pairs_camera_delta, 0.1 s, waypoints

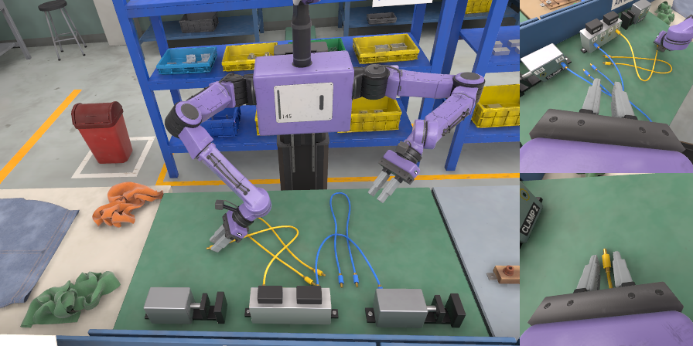R -143 229 1228, -65 67 35, -22 -61 76, 26. L 331 61 1066, -59 80 10, -56 -49 66, 23. Base. Camera 972, -9 -76 -64

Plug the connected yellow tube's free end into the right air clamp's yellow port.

R: position x=+1 y=-1 z=+0 rotation rx=+0.0 ry=+0.0 rz=+0.0 grip=-26 | L: position x=+0 y=+0 z=+0 rotation rx=+0.1 ry=-0.4 rz=-0.5 | base forward=+0 left=+0 turn_left=+0.1
